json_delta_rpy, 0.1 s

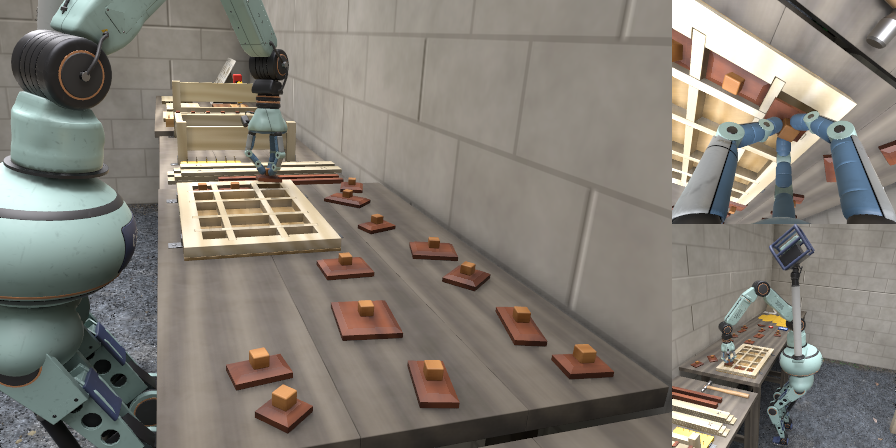R 372 281 68, -3 -12 -99, 100 -1 -3, 14, tips 0 -11 144, 15 8 145, -15 8 145. Base. Camera 129 -1072 388, 29 90 -32, 96 -29 4

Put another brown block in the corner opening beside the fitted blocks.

{"arm": {"grip": 0.00}}
